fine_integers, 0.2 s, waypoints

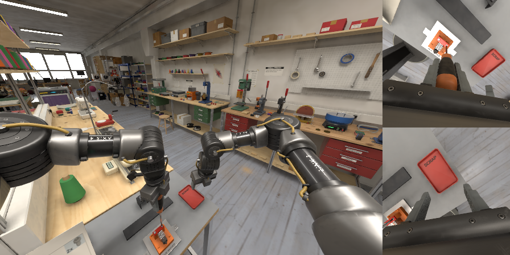R 559 -249 148, 31 0 -95, 1 -100 0, 69. L 489 -39 206, 0 0 -100, 75 -66 0, 29. Base. Camera 135 -34 672, 85 -33 -40, -36 -93 0
55918,-24899,14788,30987,96,4979,6949,48933,-3869,20600,-28615,-12938,-8,2882,0,0,0

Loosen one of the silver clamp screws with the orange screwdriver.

55999,-24891,14759,30990,95,4966,6949,49048,-3921,20283,-24717,-19367,-2,26,0,-2,-2
